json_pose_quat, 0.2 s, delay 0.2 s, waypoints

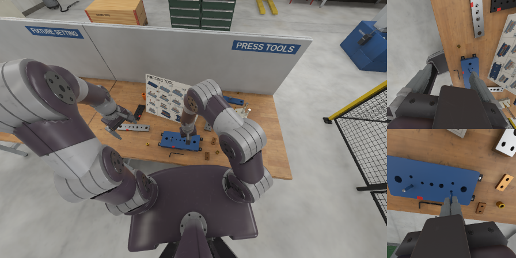R 381 -6 101, -1 0 -100, 13 -99 0, 6. L 358 297 313, 1 0 -100, 82 -58 0, 94. Base. Camera 9 -5 863, 50 -4 -86, -9 -100 0
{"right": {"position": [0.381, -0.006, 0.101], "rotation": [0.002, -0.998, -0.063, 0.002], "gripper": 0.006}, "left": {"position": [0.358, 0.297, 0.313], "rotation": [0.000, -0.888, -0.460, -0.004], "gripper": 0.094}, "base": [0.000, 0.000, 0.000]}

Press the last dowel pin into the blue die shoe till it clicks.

{"right": {"position": [0.381, -0.006, 0.086], "rotation": [0.003, -0.998, -0.061, 0.002], "gripper": 0.000}, "left": {"position": [0.358, 0.296, 0.313]}, "base": [0.000, -0.001, 0.001]}
